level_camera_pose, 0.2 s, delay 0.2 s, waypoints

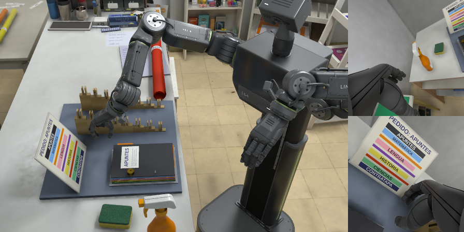R -242 901 926, 0 100 -4, -100 0 5, 32, tips 12 17 105, 20 62 105, 5 62 106, -8 34 56, -18 33 50. L 224 683 649, 0 100 0, 75 0 66, 81, tips 13 10 103, 18 -89 104, 3 -90 105, -11 -90 102, -24 -88 86. Base. Camera 990, 1 66 75, 100 -1 0
R440725481500600496400500505032t500500500i500500500m500500500r500500500l500500500 L556671412500600500575500566081t500500500i500500500m500500500r500500500l500500500 B500500500

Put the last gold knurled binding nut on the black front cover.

R433728487500600496401500512032r500500498
